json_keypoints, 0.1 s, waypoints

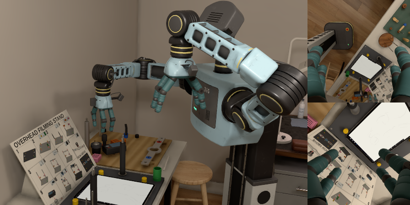R 429 -277 269, 1 0 -100, -23 97 0, 64, tips 19 -40 131, 19 40 131, -19 40 131, -19 -40 131. L 312 235 512, 0 0 -100, 100 0 0, 112, tips 19 66 131, 19 -66 131, -19 -66 131, -19 66 131. Base. Camera 695 1155 820, -31 -91 -29, -95 31 4
{"right": {"points": [427.3, -277.0, 389.2, 438.4, -317.5, 269.2, 418.7, -235.6, 269.3], "thumb": [18.5, -40.5, 130.8], "index": [18.6, 39.9, 131.1], "middle": [-18.6, 39.6, 131.1], "ring": [-18.6, -39.5, 131.2]}, "left": {"points": [312.1, 235.3, 632.5, 377.6, 234.8, 512.3, 245.9, 234.9, 512.7], "thumb": [18.6, 66.1, 131.0], "index": [18.6, -66.1, 131.0], "middle": [-18.6, -66.1, 131.0], "ring": [-18.6, 66.1, 131.0]}, "base": [0.0, 0.0, 0.000]}

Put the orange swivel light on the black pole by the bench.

{"right": {"points": [391.5, -365.3, 360.8, 399.2, -407.1, 240.9, 382.2, -324.3, 240.8], "thumb": [18.6, -40.4, 130.9], "index": [18.6, 40.6, 130.8], "middle": [-18.6, 39.5, 131.2], "ring": [-18.6, -39.9, 131.2]}, "left": {"points": [312.2, 235.7, 632.4, 377.8, 234.8, 512.3, 246.1, 236.0, 512.5]}, "base": [0.1, 0.8, 0.000]}
